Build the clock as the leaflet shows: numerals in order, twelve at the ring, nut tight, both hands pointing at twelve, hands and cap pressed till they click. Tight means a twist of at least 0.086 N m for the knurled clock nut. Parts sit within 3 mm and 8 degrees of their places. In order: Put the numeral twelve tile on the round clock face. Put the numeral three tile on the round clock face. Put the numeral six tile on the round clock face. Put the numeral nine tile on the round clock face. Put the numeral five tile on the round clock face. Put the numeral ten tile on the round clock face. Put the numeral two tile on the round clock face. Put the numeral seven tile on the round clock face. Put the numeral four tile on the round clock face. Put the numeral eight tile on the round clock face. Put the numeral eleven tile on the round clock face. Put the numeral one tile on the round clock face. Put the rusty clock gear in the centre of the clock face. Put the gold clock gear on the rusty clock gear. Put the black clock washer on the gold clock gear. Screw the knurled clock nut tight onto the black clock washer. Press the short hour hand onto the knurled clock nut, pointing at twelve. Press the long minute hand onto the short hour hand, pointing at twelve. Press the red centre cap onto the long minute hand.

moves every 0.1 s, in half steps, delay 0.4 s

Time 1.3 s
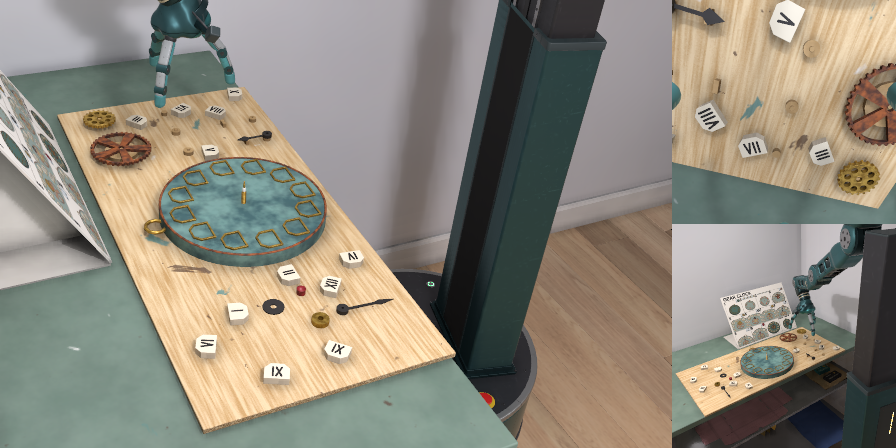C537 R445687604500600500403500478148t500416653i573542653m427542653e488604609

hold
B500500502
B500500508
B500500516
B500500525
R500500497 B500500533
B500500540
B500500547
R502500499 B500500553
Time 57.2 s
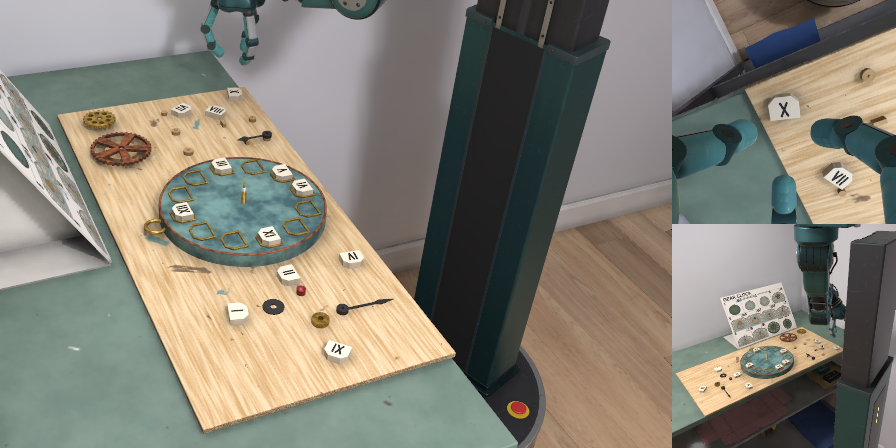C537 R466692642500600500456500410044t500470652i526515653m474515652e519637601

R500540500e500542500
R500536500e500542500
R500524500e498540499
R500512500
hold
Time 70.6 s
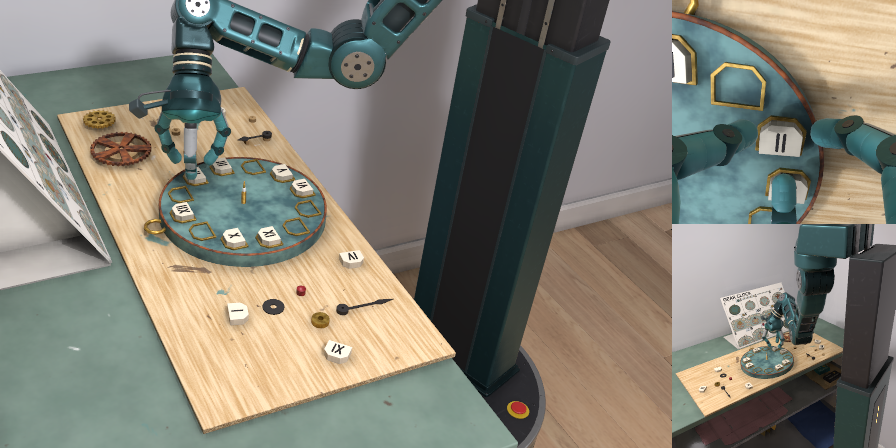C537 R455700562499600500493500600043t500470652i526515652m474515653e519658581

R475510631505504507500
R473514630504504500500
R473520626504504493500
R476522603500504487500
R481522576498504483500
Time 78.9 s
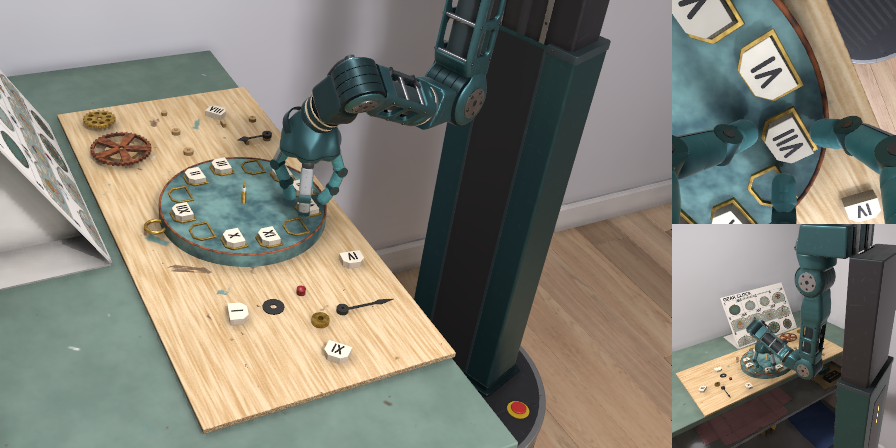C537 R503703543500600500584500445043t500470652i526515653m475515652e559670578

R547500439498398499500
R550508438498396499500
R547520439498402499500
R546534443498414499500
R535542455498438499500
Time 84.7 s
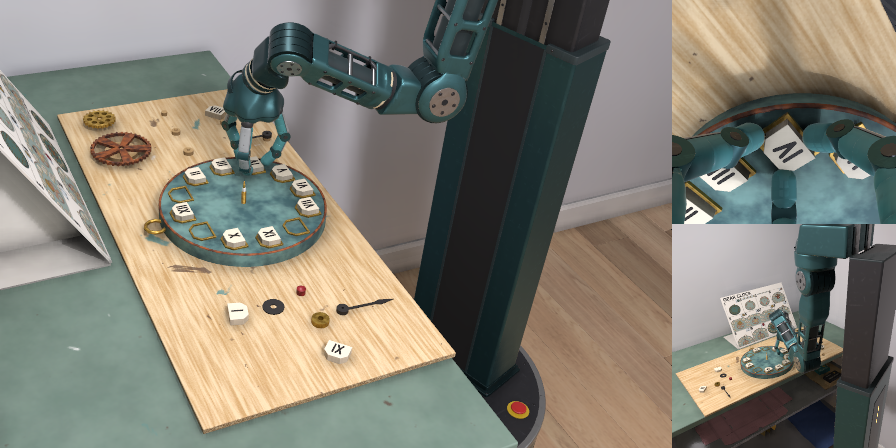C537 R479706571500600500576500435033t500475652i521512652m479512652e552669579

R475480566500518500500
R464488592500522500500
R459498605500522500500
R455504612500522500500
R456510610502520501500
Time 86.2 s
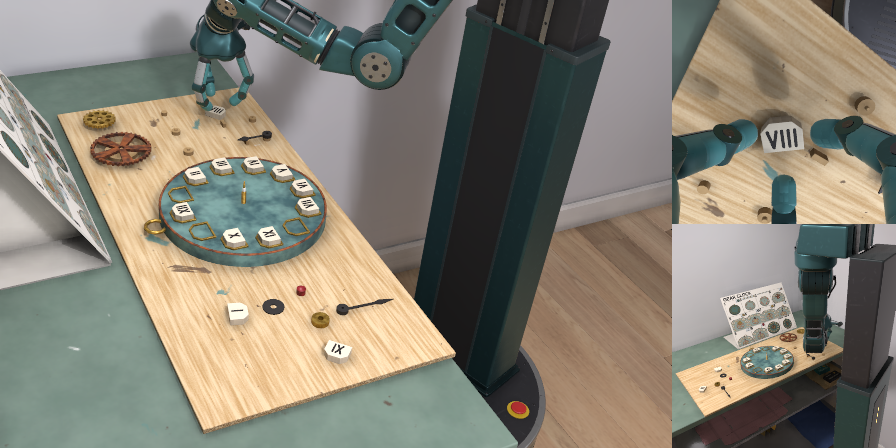C537 R459707623500600499551499414043t500470652i526515652m474515652e530663591

hold
hold
R500514500t500504500i497498500m504498500
R501526498
R503522499t500504500i497498500m504498500
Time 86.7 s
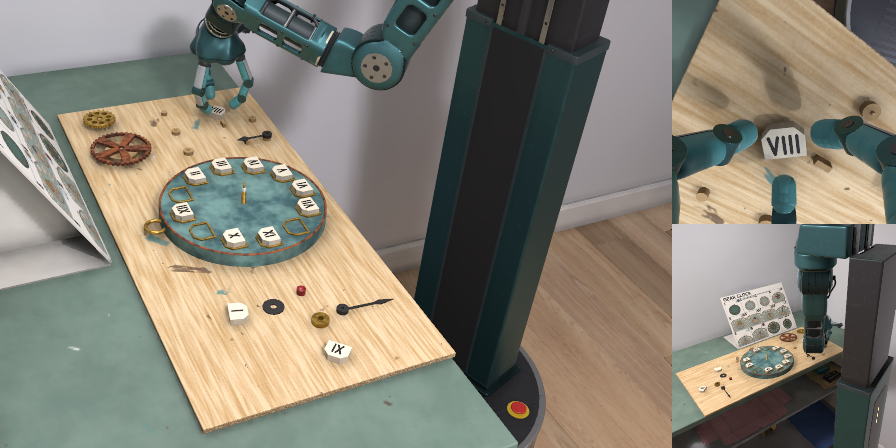C537 R459708623500600500550500414043t500470652i526515652m474515652e530663591

Rt500504500i496498500m504498500
Rt500504500m504498500
Rt500504500i496498500m504498500
Rt500504500i496498500m504498500
R500498500t500499500i499499500m499500500
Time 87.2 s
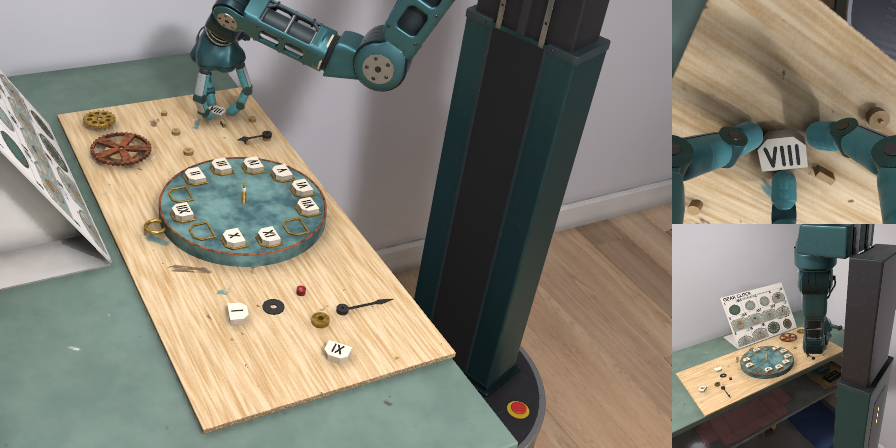C537 R459712623500600500551500414035t500475652i523513652m478513652e531663591

R500492500t500503499i497498498m504497498
R499482497500502500500t500506497i494496496m508495496
R507460483502508505500t500505498i495497498m507496497
R515440467503520515500t500503499i497498499m505497498
R528444447505546539500
R536458435502570562500t500504498i495497498
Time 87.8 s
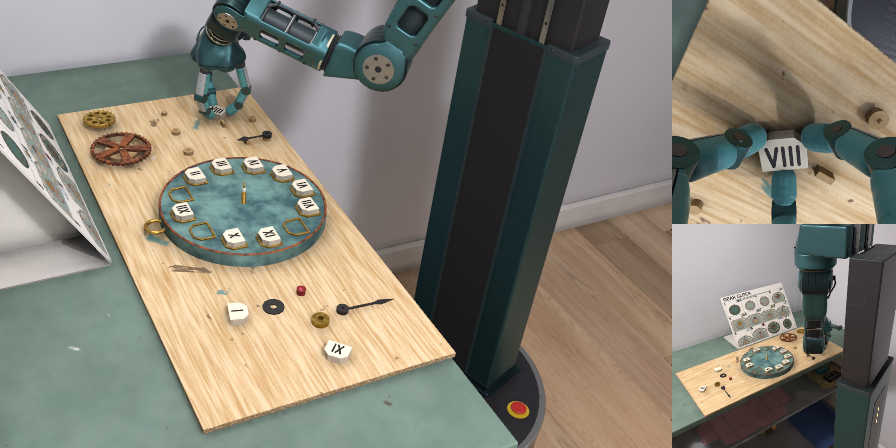C537 R459711623500600500550500414028t500478652i519511652m481511652e531663591

R538472432491580574500m506496497
R536478435478580577500t500505498m507496497
R533484436461578572500
R531488435444574565500
R533490432427572554500
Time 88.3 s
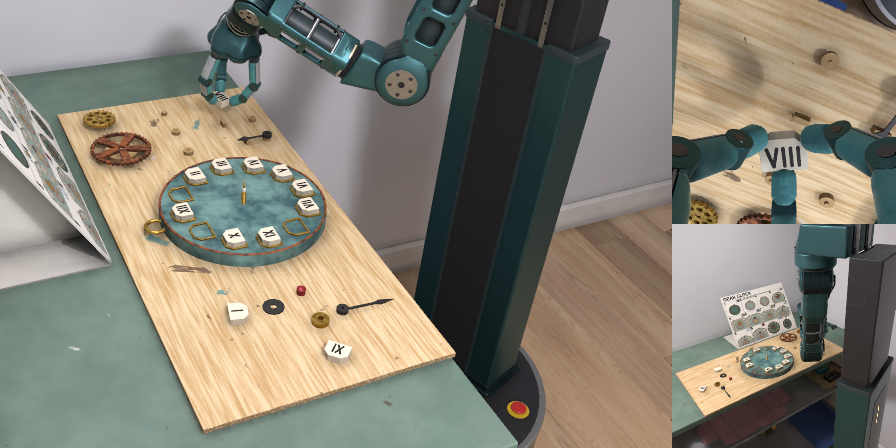C537 R464698612469595508512512402027t500478652i519511652m481511652e549669583

R534492430415568542500
R533494427406562530500
R533496427400558518500
R533496427394556508500
R531498426394554499500
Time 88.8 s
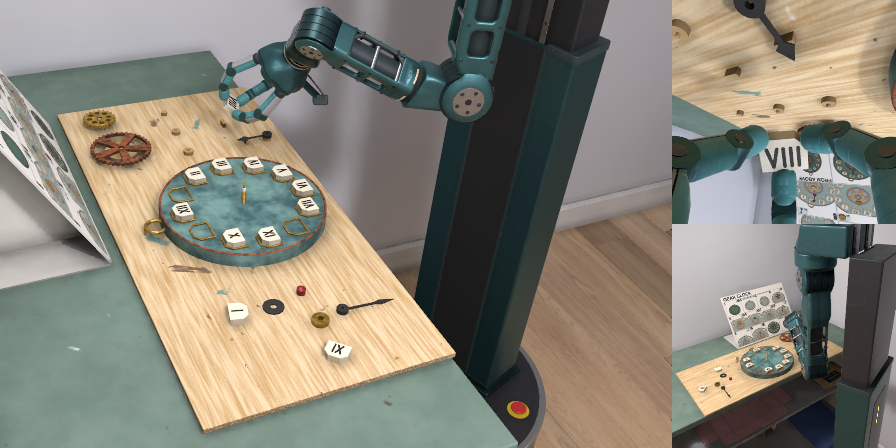C537 R472693594426567509453459422027t500479652i519511652m481511652e568670583

R531498426395552490500
R531498426395550482500
R532500424398552472500
R531502424403556461500
R529504423414560449500
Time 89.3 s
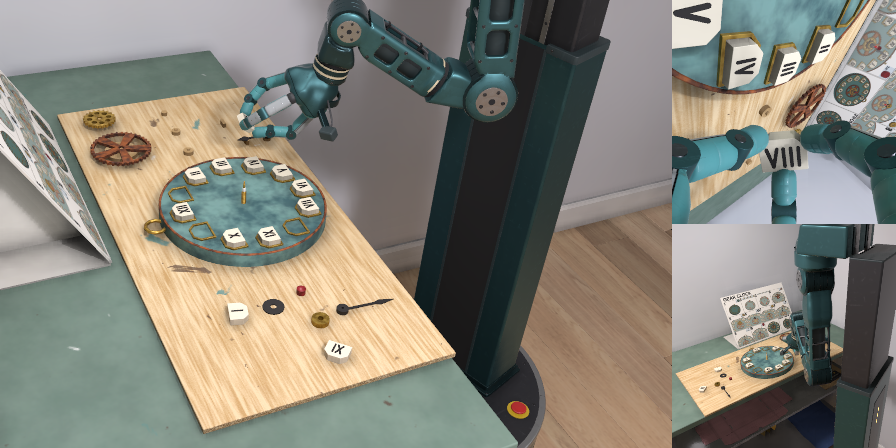C537 R479692577420560497440420503027t500479652i519511652m481511652e575670583

R529504423427562437500
R527506426446562431500
R524508431465560428500
R521512434487558426500
R519516433502554427500
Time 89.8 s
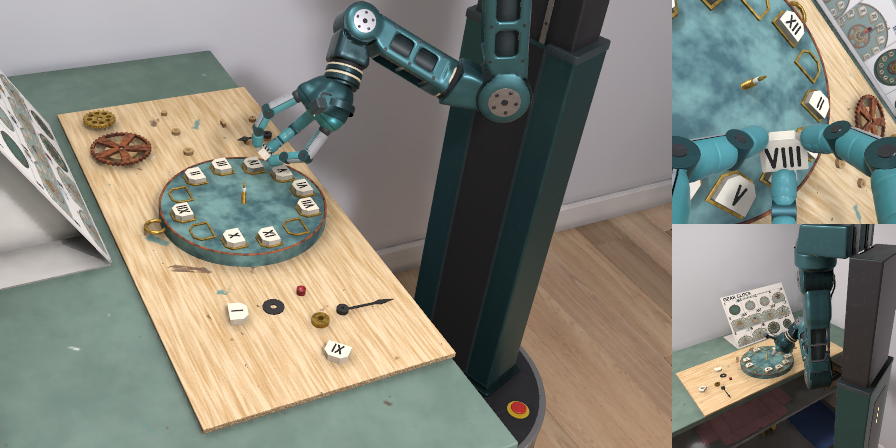C537 R488692557432571480451476583027t500479652i519511652m481511652e580669582

R522526432517542437500
R522536435522530448500
R515534458516516470500
R508526484
R504514500
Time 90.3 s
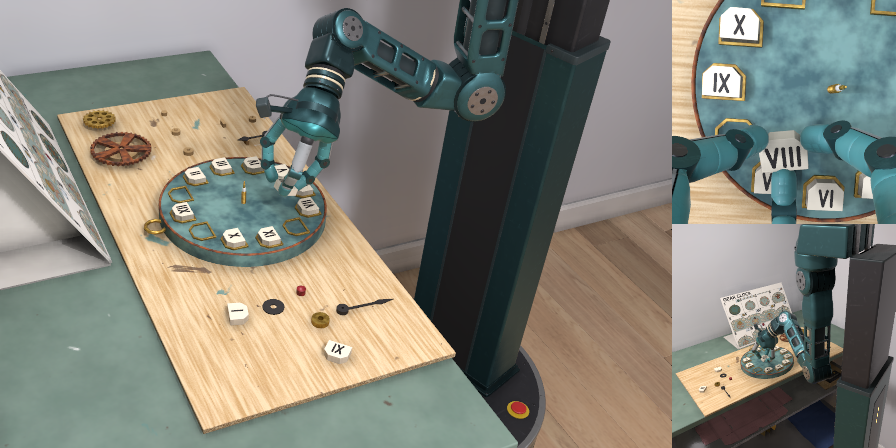C537 R496697538482598490508512599027t500479652i519511652m481511652e561670581

hold
hold
R498500499
hold
hold
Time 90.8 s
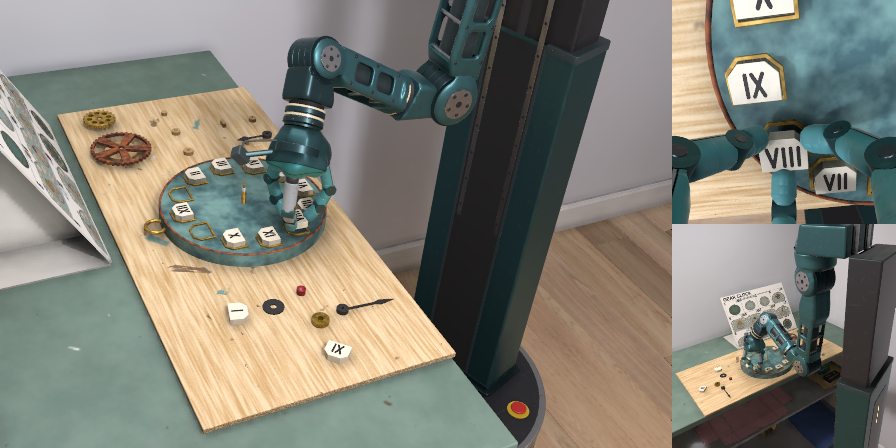C537 R499703531500600500519500598027t500479652i519511652m481511652e556670578

R500504500500496500500
R500510500500494500500
R498514499
R498512499
R500506500
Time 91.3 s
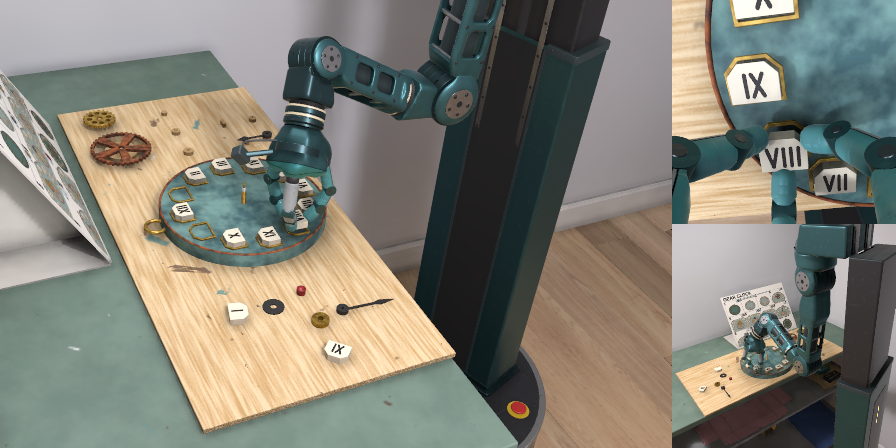C537 R499704531499600500518500598027t500479652i519511652m481511652e556670578

hold
hold
Rt500503499i496498498m504497498
R500500500t500501500i499499500m502499500
Rt500499500i501500500m499500500
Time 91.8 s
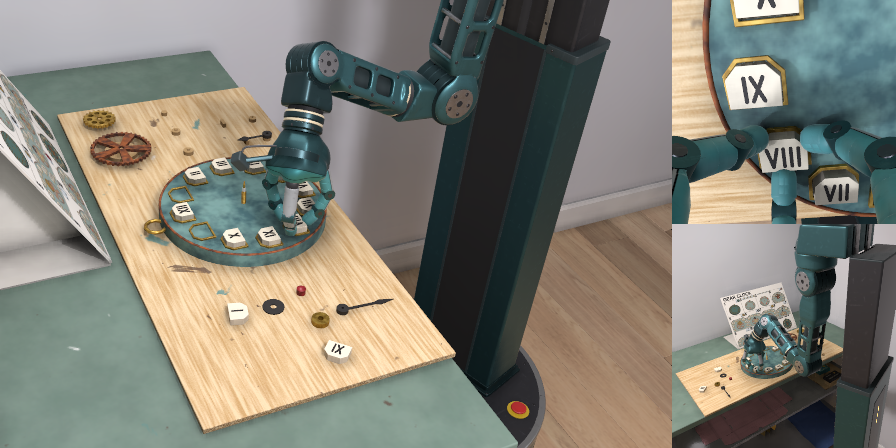C537 R499706531500600500516500599027t500479652i519511652m481511652e556670578

Rt500499500i501501500
Rt500498500i502501500m499501500
R500498500t500498500i502501500m498501500
R500492500t500494500i505503500m495503500
R500484500m495503500
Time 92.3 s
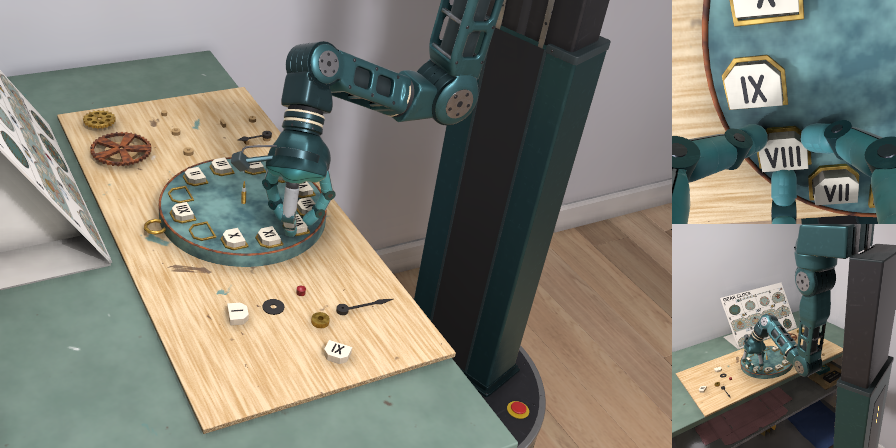C537 R499706531500600500516500599029t500477652i520512652m480512652e556670578

R501476498t500496500
R503472490500496500500
R511474456500480500500
R521482421500460500500
R530492390501444498500
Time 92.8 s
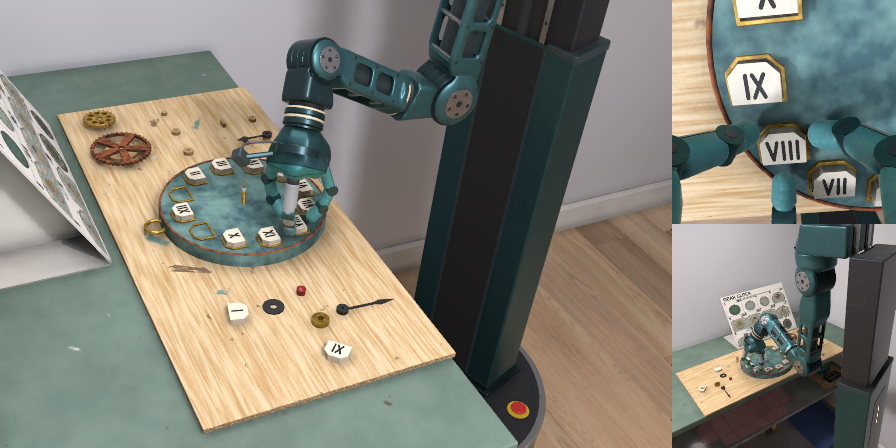C537 R499703531499600500516500599042t500471652i525515652m475514652e556670578

R536500374501436498500
R537504368500434500500
R539508369498436499500
R539512369498440499500
R538518371498444499500
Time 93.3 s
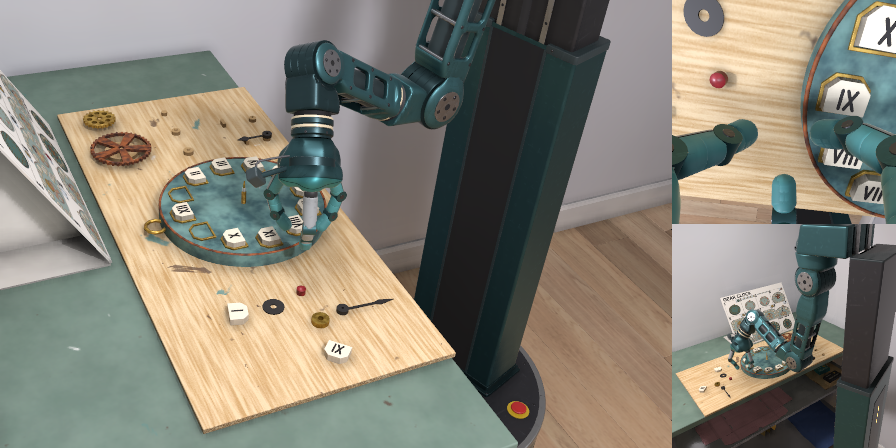C537 R505699510500600501479499598043t500470652i526515652m474515652e546667567

R532522381498454499500
R527526399498464499500
R517526437498480499500
R508524472497492501500
R501514494
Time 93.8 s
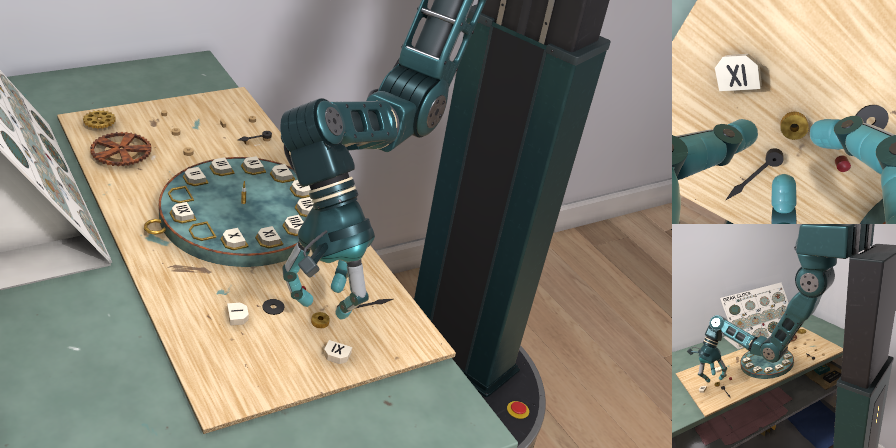C537 R514703477500600501433499574043t500470652i526515652m474515652e538657544

hold
R499502502498500499500
hold
hold
R498514499t500502500i498499500m502499500
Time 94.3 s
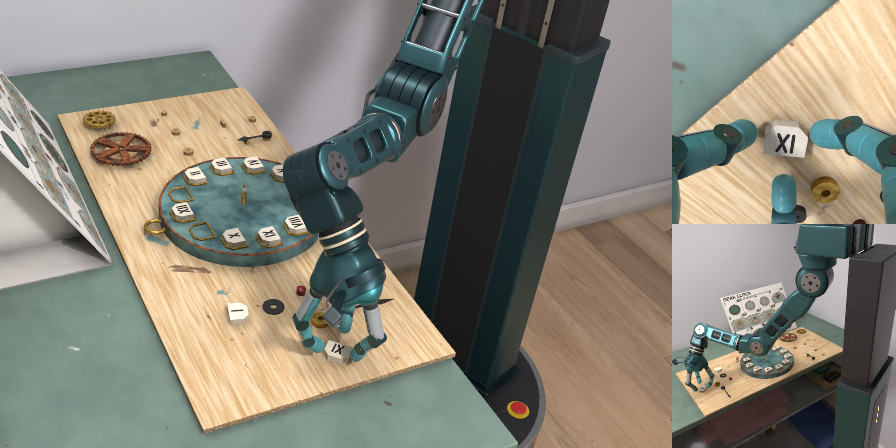C537 R517707468499600500426499568043t500470652i526515652m474515652e537652537

R498526499t500505500i496498500m504498500
R498522499m504498500
Rt500505500i496498500m504498500
Rt500505500i496498500m504498500
Rt500505500m504498500
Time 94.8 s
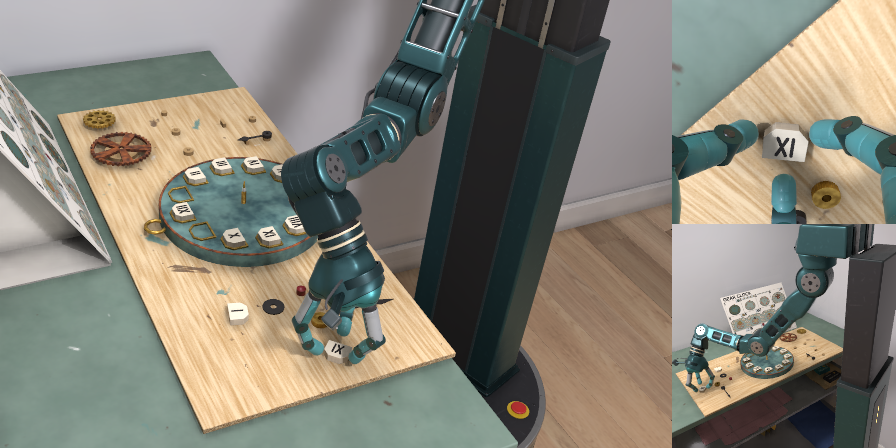C537 R516710468500600500426500568039t500472652i524514652m476514652e537652537

Rt500505500i496498500m504498500
R500498500t500501499i499499499m502499499
R500492500t500504498i495497498m506497497
R496484503t500505497i493496497m508496496
R485472515500504500500m507496497
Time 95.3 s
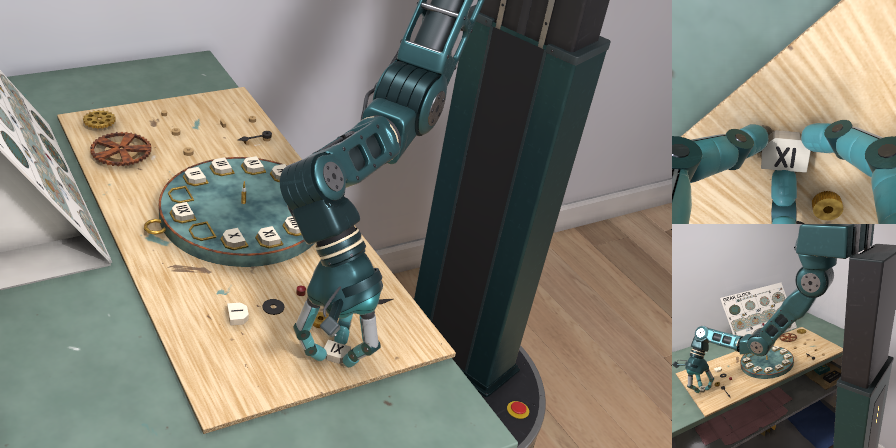C537 R516711468500600500426500568029t500478653i520512652m480512653e537652537

R471462530500512500500
R449460555500520500500
R430466574501528498500
R419474587501532498500
R416478589500534500500
